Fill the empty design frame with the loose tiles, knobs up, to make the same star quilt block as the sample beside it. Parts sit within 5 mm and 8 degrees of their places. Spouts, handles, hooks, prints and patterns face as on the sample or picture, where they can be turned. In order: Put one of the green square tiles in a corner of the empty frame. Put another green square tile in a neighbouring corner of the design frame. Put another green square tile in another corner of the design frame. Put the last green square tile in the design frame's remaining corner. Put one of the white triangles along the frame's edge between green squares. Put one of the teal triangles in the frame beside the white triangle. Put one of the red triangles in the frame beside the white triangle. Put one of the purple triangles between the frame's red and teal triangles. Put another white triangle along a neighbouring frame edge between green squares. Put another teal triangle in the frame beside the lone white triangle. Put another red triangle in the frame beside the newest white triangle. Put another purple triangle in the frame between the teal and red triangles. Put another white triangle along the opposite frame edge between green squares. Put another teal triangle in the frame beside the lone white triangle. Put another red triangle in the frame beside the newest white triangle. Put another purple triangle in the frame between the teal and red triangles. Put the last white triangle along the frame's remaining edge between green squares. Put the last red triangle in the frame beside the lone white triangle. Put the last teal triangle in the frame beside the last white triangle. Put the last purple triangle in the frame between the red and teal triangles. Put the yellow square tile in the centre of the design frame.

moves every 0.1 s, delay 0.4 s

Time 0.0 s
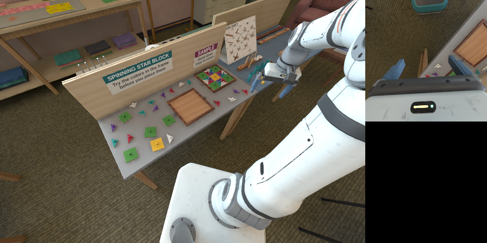C556 R596614364500600500403500525110e561517286

hold
B501500504
B504500515
B508500532
R499500501 B512501551
B515501568
R499500501 B518502581
R499500501 B520503592
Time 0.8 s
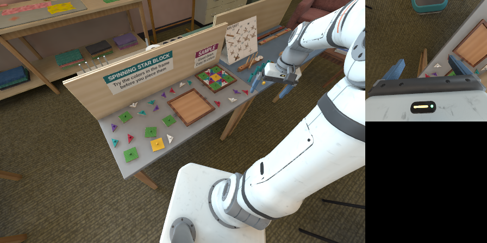C556 R596614364500600500403500525110e561517286

B522504599
B521504602
R500500499 B521506599
B520509585
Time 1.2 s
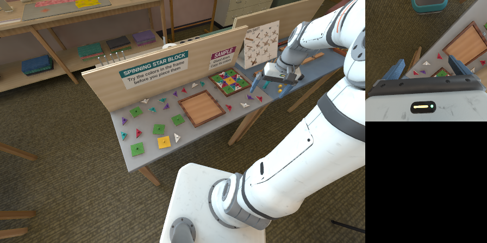C556 R595613364500600500403500525110e561517286

B516508567
R502500499 B508507549
B505510527
B500512510
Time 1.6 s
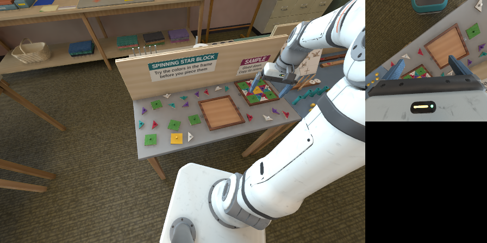C556 R595613364500600500403500525110e561517286

R501501501
hold
hold
hold
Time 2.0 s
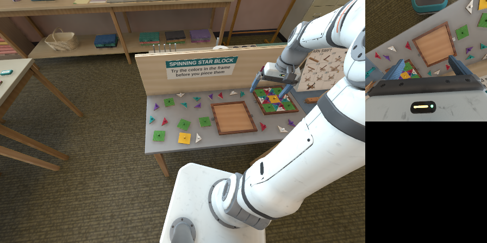C556 R595614363500600500403500525110e562517285

hold
hold
hold
hold
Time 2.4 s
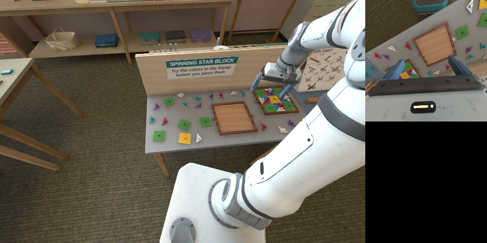C556 R596614364500600500403500525110e561517286

R491508501500498500460 B500500500
R480518503500496500460
R470528507500495500460
R465531505500494500460
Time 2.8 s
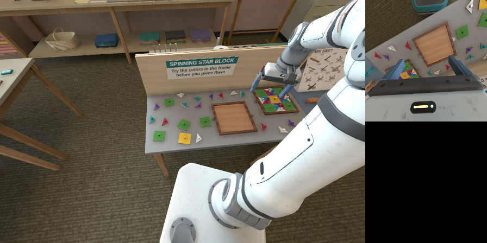C556 R596614364500600500403500525110e561517286

R462533504500493500460
R462535507500493500460
R463535507500493500460
R463534506500493501460
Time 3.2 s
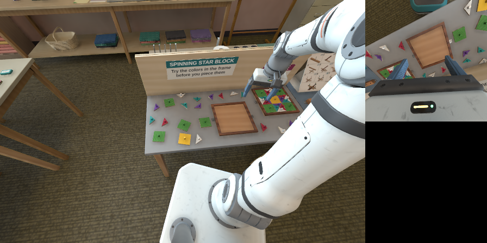C556 R585624366500600500402500518083e560517290

R463534506500493501466
R463534506501493500500
R463534506501493500500
R463535506500493501500
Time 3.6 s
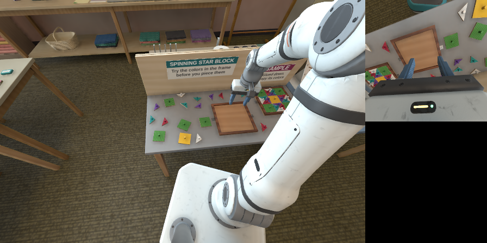C556 R569639368500600500400500508047e557520298

R465538506500493501500
R468539505500493500500
R474537503500493500500
R480535503500494501500
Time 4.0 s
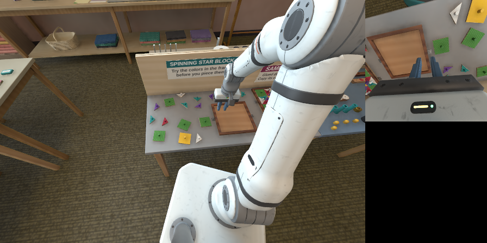C556 R553653371500600500400500497022e552525309

R489530502
R496523501
R499512500501500500500
hold
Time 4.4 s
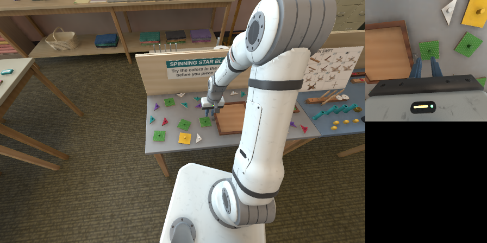C556 R542670372500600500401500488022e546533322

hold
hold
hold
hold
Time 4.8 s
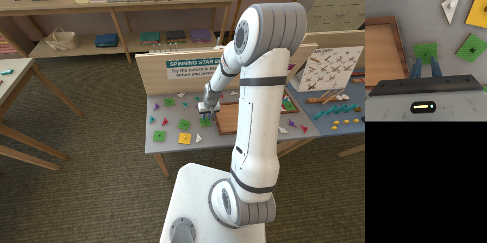C556 R540676372500600500401500487022e545536326

R500510500
R500519499
R500520499
R500514500
R500507499
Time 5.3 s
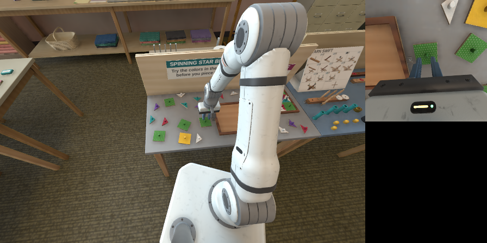C556 R540677373500600500401500487022e545537328

R500502500
hold
hold
R500500500500501500478
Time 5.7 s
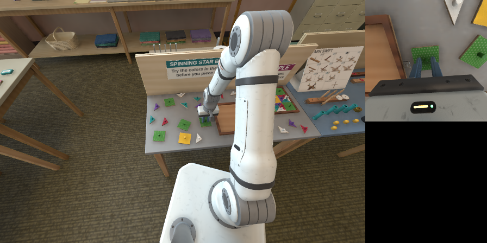C556 R540684372500600500401500487022e545541332

hold
R500500500500500500500
hold
hold
hold
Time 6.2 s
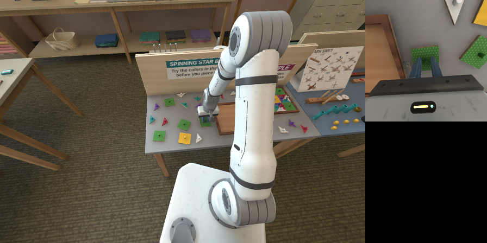C556 R540684372500600500401500488016e545541332

R500492500
R500479500
R510470499
R526469497
R540476496499501500500
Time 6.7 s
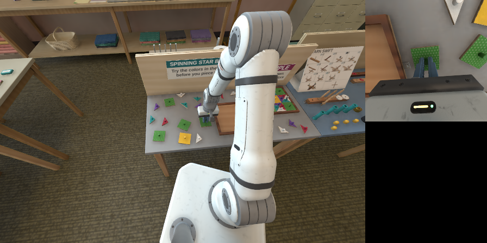C556 R540684372500600500401500487009e545540331

R548486495
R552494495500501500500
R554498495
R554499495500501499500
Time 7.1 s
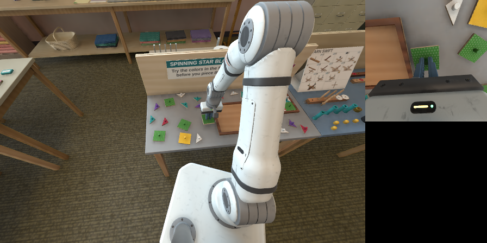C556 R547672372500600500401500487009e551533323

R554500495
R553501495500501499500
R554502495
R551504496
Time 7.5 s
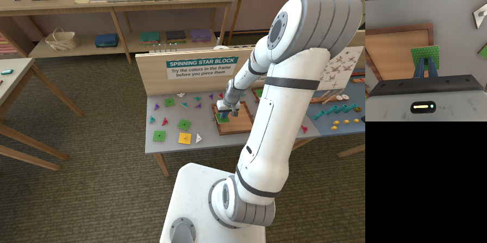C556 R569669370499600500401499489009e563532320

R545508496500501499500
R532514497
R516519498
R505516500500500500500
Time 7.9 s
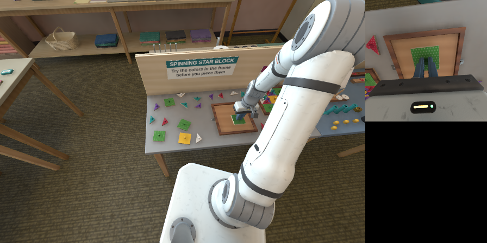C556 R592670368499600500401500490009e575534319

R501508500
hold
hold
R499500500
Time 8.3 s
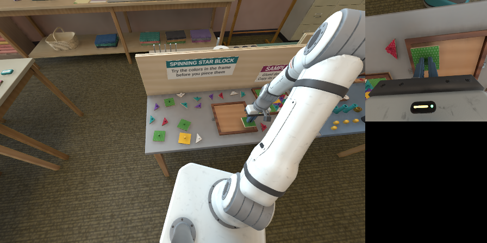C556 R603676367500600500400500491009e582539323

R499504500
R499510499500501500500
R500513499
R502510498
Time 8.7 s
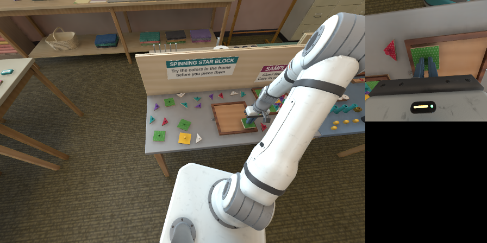C556 R604677367500600500400500491009e582540323

R503505498
R502502498
hold
hold
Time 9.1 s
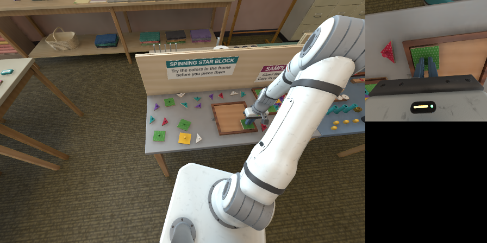C556 R604681367500600500400500492009e583542325

R500500499500500500513
hold
hold
hold
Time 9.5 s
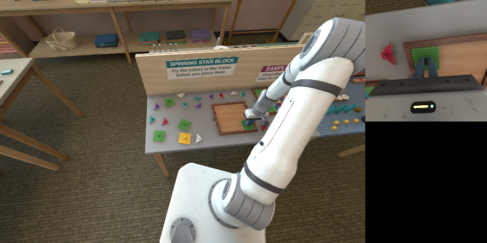C556 R604682366500600500400500492009e584542325

R500493500
R500480500
R490471500500501500500
R473471501500502500500
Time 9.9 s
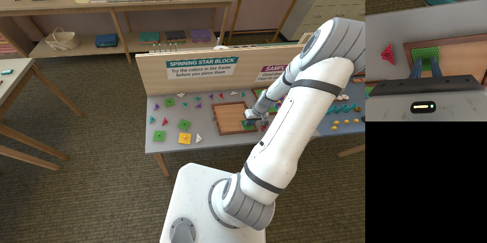C556 R604682366500600500400500492022e584542325

R458479501500503500500
R451488501500504500500
R448495501500504500500
R447498501500504500500
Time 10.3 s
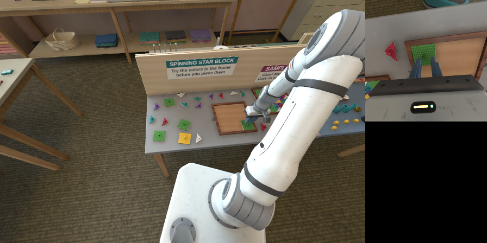C556 R599672366500600500400500493022e578536320

R447500501500504501500
R447500500500503501500
R447500501500503501500
R447500501500504501500
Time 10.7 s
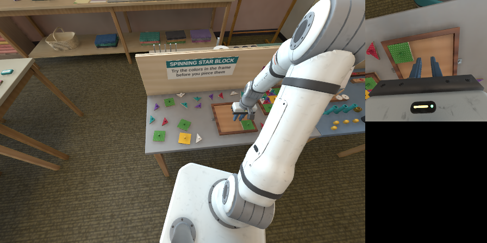C556 R578669366501600500400501499022e565531318

R447500501500504501500
R447500501500504500500
R447500501500504500500
R447500501500504501500
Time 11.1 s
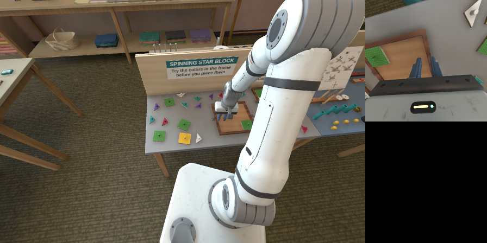C556 R555669367500600500400500504022e554531319

R447500501500503501500
R447501501500503501500
R450505501500504501500
R456510501500504501500
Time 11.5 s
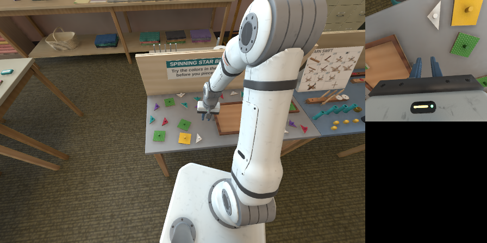C556 R533669367500600500401500510022e541531319

R469515501
R484519500
R496517500
R500509500
